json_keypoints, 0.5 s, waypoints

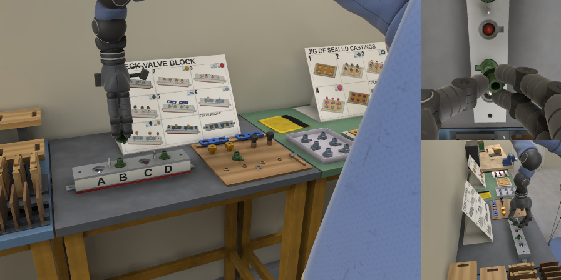R 769 84 152, 0 -1 -100, -89 45 0, 3, tips 0 -13 176, 15 13 178, -15 12 178. Camera -52 579 520, 65 -65 -39, -71 -70 0
{"arm": {"points": [769.3, 85.2, 272.2, 779.3, 78.7, 152.2, 758.5, 89.3, 152.2], "thumb": [0.0, -13.1, 176.2], "index": [15.2, 13.4, 177.9], "middle": [-15.2, 12.1, 178.0]}}

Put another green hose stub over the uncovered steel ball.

{"arm": {"points": [797.3, 145.9, 215.0, 806.4, 140.5, 95.0, 789.0, 150.3, 94.9], "thumb": [0.0, -9.3, 175.2], "index": [15.2, 10.6, 176.3], "middle": [-15.2, 8.7, 176.9]}}
